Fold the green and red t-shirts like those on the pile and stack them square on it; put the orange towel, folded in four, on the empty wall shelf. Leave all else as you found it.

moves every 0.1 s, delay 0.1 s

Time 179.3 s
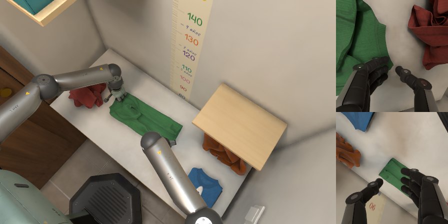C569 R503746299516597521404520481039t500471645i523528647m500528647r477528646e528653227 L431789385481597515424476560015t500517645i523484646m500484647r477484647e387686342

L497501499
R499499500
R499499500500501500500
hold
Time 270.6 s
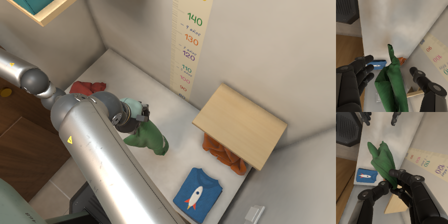C569 R484659302519595525520472594000t500496642i523502644m500512648r477501644e509574225 L446710319553585498541476588082t500550645i523451646m500450647r477451646e346620352

L505532508494505493500t500498500i500505500m500505500r500505500e491524499
L504531506494505494500t500499500i500506500m500505500r500505500
L505528506494504494500t500498500i500505500m500505500r500505500
L507526504496503495500i500504500m500505500r500505500
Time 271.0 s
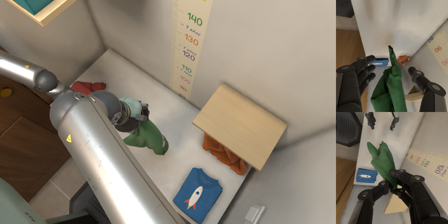C569 R484659303519595525520472594000t500496642i523502644m500512648r477501644e509574225 L448725323560578485546481587075t500547645i523455646m500455646r477455646e341631352

L509524502498502496500t500497500i500504500m500505500r500505500
L514523497t500497500
L520522492t500496500i500503500m500503500r500503500
L526520488500500500500t500495500
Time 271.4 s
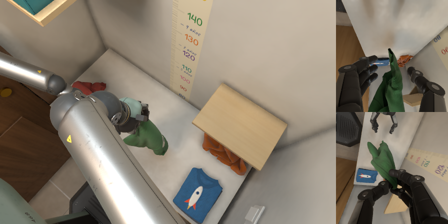C569 R484659303519595525520472594000t500496642i523502644m500512648r477501644e509574225 L452737324564574480548482586067t500545645i523460646m500460646r477460646e345639352

L528518485t500497500m500502500e536515498
L524514486t500493499i500504500m500504500r500504500
L517509490t500498500i500501500m500501500r500501500
L508504493t500496500i500502500m500502500r500502500
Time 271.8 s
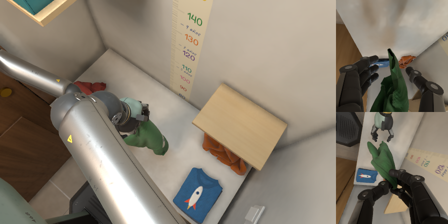C569 R484659303519595525520472594000t500496642i523502644m500512648r477501644e509574225 L464745319564574479548482586060t500540645i523462646m500462647r477462646e359646351

Lt500501500i500499500m500499500r500499500
L499499499t500501500
hold
L500499499
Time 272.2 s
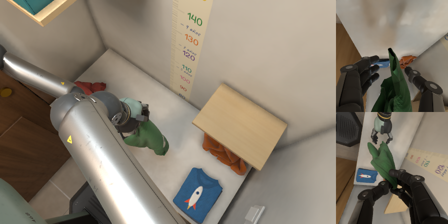C569 R484659302519595525520472594000t500496642i523502644m500512648r477501644e509574225 L466746317564574480548482586058t500539645i523463646m500463647r477463646e361647350

hold
hold
hold
hold
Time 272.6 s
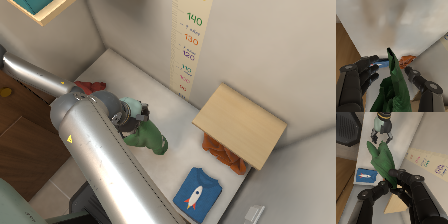C569 R484659303519595525520472594000t500496642i523502644m500512648r477501644e509574225 L466746317564574479548482586059t500539645i523462646m500463647r477463646e361647350

hold
hold
hold
hold
hold
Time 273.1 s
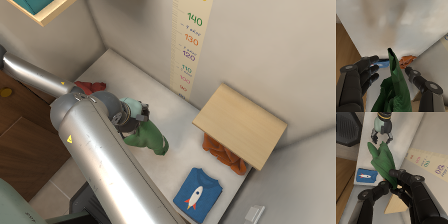C569 R484659302519595525520472594000t500496642i523502644m500512648r477501644e509574225 L466746317564574479548482586059t500539645i523462646m500463647r477463646e361647351

hold
L500500499
L502502498
L505505497t500499500
L508508496i500501500m500501500r500501500
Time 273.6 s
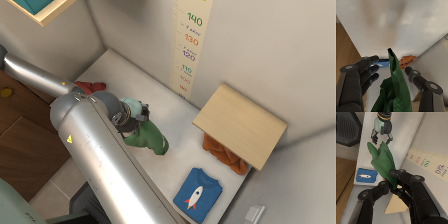C569 R484659302519595525520472594000t500496642i523502644m500512648r477501644e509574225 L467747317564574479548482586059t500539645i523462646m500463647r477463646e362648350

L510511495
L511512494t500497500i500502500m500502500r500502500
L511511495t500499500i500501500m500501500r500501500
L511511495
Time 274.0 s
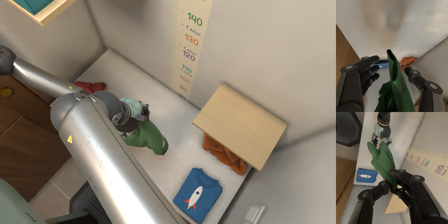C569 R484659303519595525520472594000t500496642i523502644m500512648r477501644e509574225 L472752315564574479548482586056t500538645i523463646m500464647r477464646e367652349

L511511495
L508509496
L505506497
L502503498
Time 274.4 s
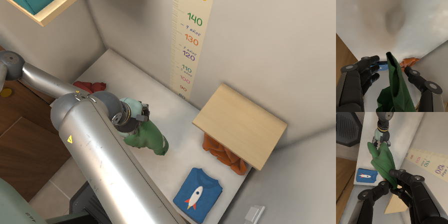C569 R484659302519595525520472594000t500496642i523502644m500512648r477501644e509574225 L476757314564574479548482586056t500538645i523464646m500464647r477464646e372656346

hold
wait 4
L499499500
hold
hold
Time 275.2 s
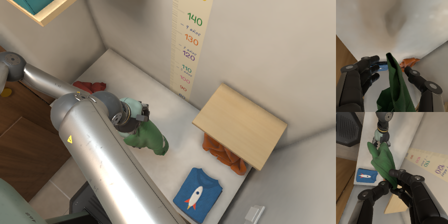C569 R484659302519595525520472594000t500496642i523502644m500512648r477501644e509574225 L476757314564574480548482586056t500538645i523464646m500464647r477464646e373656346

hold
Lt500497500i500503500m500503500r500503500
Lt500498500i500501500m500501500r500501500
L499500499t500493499i500503500m500503500r500503500
Lt500498500
Lt500497500
Lt500492499i500505500m500505500r500505500
Lt500498500i500503500m500503500r500503500
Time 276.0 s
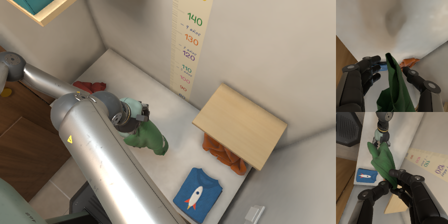C569 R484659302519595525520472594000t500496642i523502644m500512648r477501644e509574225 L476758314564574480548482586049t500534645i523466646m500467647r477467647e373656346

Li500501500m500501500r500501500
Lt500496500i500503500m500503500r500503500
Lt500500501i500501500m500502500r500501500
Lt500497501i500505500m500505500r500505500
Lt500499500i500501500m500501500r500501500
Lt500494498i500503499m500503499r500503499
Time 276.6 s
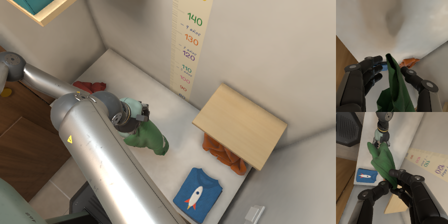C569 R484659302519595525520472594000t500496642i523502644m500512648r477501644e509574225 L476758314564574480548482586040t500529645i523471647m500472647r477471647e373656346

Lt500499500i500502500m500502500r500502500
Lt500496500i500504500m500505500r500505500
Li500504501
Lt500500501i500501500m500501500r500501500
Lt500496500i500502500m500502500r500501500
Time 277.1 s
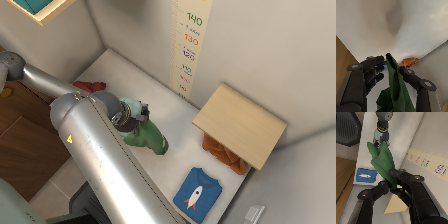C569 R484659302519595525520472594000t500496642i523502644m500512648r477501644e509574225 L476758314564574480548482586031t500525645i523475646m500476646r477476646e373656346

Lt500499500m500501500
Lt500497499i500502500r500502500
Lt500493498i500505499m500504499r500505499
Lt500488496i500507498m500507498r500507498
Lt500488496
Lt500491497i500505499m500505499r500505499
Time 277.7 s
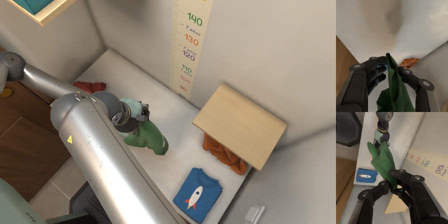C569 R484659302519595525520472594000t500496642i523502644m500512648r477501644e509574225 L476758314564574480548482586020t500518643i523481646m500481646r477481646e373656346

Li500504500m500504500r500504500
Lt500496500m500504500
Lt500497500i500503500r500503500
Lt500497500i500503500m500503500r500503500
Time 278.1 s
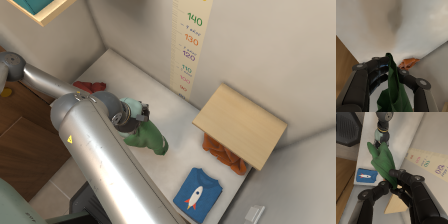C569 R484659302519595525520472594000t500496642i523502644m500512648r477501644e509574225 L476758314564574480548482586006t500510641i523486645m500486645r477486645e373656346

Lt500497500i500503500m500503500r500503500
Lt500497500i500503500m500503500r500503500
Lt500497499i500503499m500503499r500503499
Lt500496499i500503499m500504499r500503499
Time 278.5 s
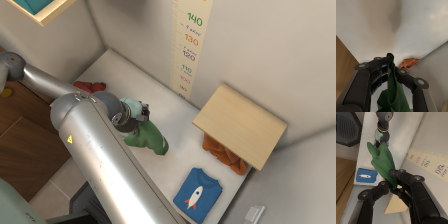C569 R484659302519595525520472594000t500496642i523502644m500512648r477501644e509574225 L476758314564574480548482586000t500507641i523490645m500489645r477490645e373656346

Li500503500r500503500
Lt500496499i500502500
Li500502500m500505499
L499498500t500495499m500506499r500502500
R501501497 L494496503501500502500t500495498i500502500
R502503496 L489493506502499503500t500494498m500507498
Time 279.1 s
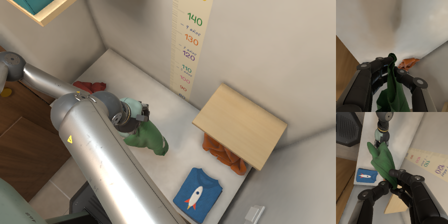C569 R484659302519595525520472594000t500496642i523502644m500512648r477501644e509574225 L476757314563575480548482586000t500506642i523493644m500488646r477493645e372656346

R504505495 L483488511503499505500i500502500r500502500e494483507
R506506494 L477484514503500506500m500508498e491476509
R507508493 L476482516503500507500t500494497
R507509492 L477482515504499507500t500493497i500502499r500502499
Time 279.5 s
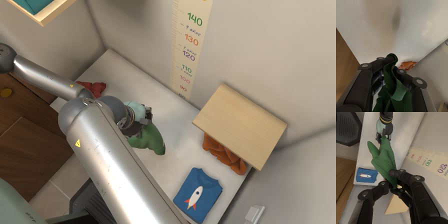C569 R487661301519595525520472594000t500496642i523502644m500512648r477502644e511575223 L467752320558580483549483585000t500506642i523495644m500488647r477495645e369649349

R507509492 L479481515504499507500m500509497
R507509493e504504496 L480481513504500507500
R507510493 L481479514504500507500i500501500r500501500
R507511493 L481479513504500507500
